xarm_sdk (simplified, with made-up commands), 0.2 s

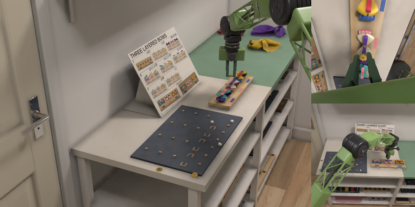R 988 -320 90, -1 1 -100, -71 -70 0, 20. Base. Camera -325 1056 910, 72 -52 -45, -60 -80 -3
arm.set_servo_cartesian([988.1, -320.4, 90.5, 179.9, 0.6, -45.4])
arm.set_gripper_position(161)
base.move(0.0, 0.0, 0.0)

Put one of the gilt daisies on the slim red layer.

arm.set_servo_cartesian([1009.9, -368.1, 92.8, 180.4, 0.5, -43.9])
arm.set_gripper_position(0)
base.move(0.0, -0.1, 0.0)
